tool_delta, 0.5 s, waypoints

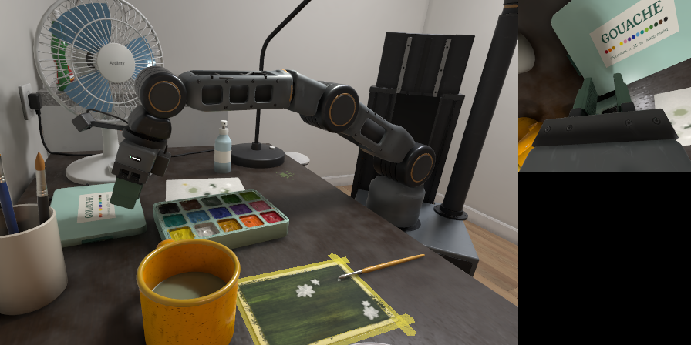R -214 239 492, -33 94 -6, -15 2 99, 30. Camera 298, 2 35 94, 100 -7 0

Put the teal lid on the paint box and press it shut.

R502498520500500494500
